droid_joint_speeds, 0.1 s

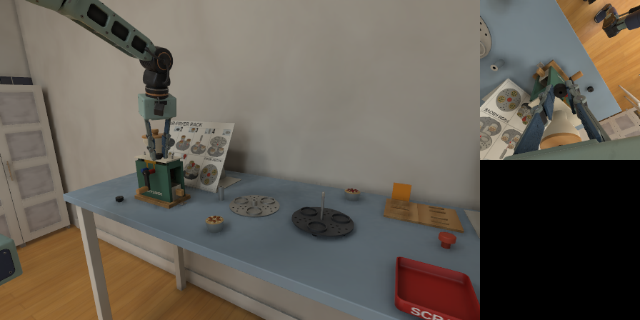R joints 67 25 58 101 -7 61 -71, 494 -101 207, 13 23 -96, -89 46 -1, 25. Torso joints 348. Base. Camera -80 -693 373, 86 45 -25, 46 -89 -2

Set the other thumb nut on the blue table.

[0.04, -0.16, -0.30, 0.71, 0.10, -0.84, 0.60, 0.89, 0.000, 0.000, 0.000, 0.00]
